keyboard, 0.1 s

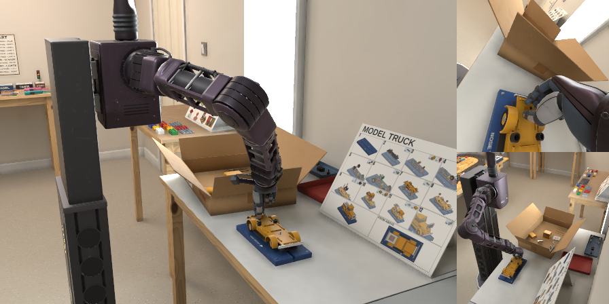R 80 519 1171, 0 100 -1, 5 1 100, 10, tips 13 27 104, 21 47 105, 5 51 106, -8 34 49, -18 33 44. Base. Camera 575, 0 28 96, 100 1 0

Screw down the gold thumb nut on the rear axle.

> e5 x10
